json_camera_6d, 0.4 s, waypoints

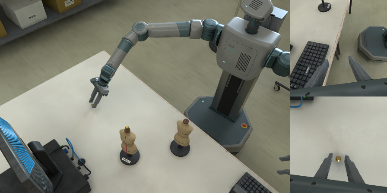R -340 46 1629, -45 75 48, -52 -66 55, 41. L 687 349 1266, -51 33 80, 45 -69 57, 67. Base. Camera 2048, 0 -64 -77
{"right": {"position": [-0.340, 0.046, 1.629], "rotation": [-0.727, 0.001, -0.686, -0.515, -0.661, 0.546], "gripper": 0.041}, "left": {"position": [0.687, 0.349, 1.266], "rotation": [-0.739, -0.643, -0.199, 0.446, -0.689, 0.572], "gripper": 0.067}, "base": [0.000, 0.000, 0.000]}

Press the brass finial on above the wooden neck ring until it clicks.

{"right": {"position": [-0.343, 0.052, 1.634], "rotation": [-0.726, -0.001, -0.687, -0.515, -0.662, 0.545], "gripper": 0.041}, "left": {"position": [0.687, 0.348, 1.266], "rotation": [-0.739, -0.643, -0.199, 0.446, -0.689, 0.572], "gripper": 0.067}, "base": [0.000, 0.000, 0.000]}
